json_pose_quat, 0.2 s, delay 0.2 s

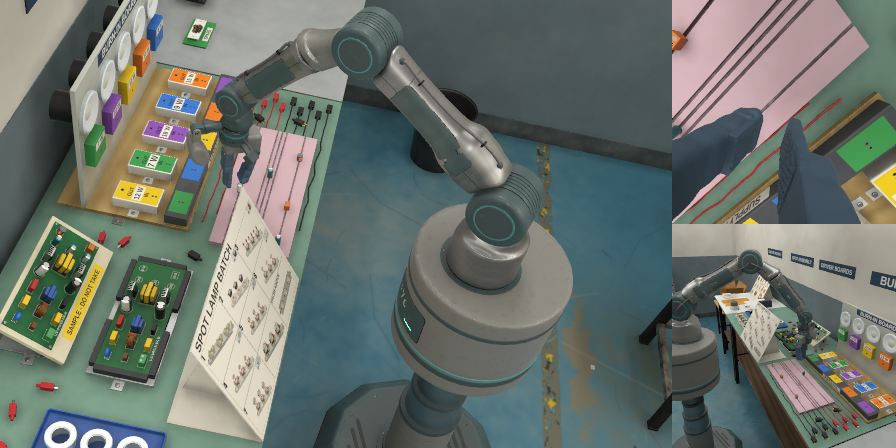R 494 -408 99, 1 0 -100, 99 14 1, 20. Base. Camera 771 1005 1523, -25 -64 -73, -96 22 15
{"arm": {"position": [0.494, -0.408, 0.099], "rotation": [0.004, 0.654, 0.757, 0.005], "gripper": 0.020}, "base": [0.000, 0.000, 0.000]}

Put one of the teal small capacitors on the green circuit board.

{"arm": {"position": [0.414, -0.478, 0.095], "rotation": [0.003, 0.767, 0.641, 0.001]}}
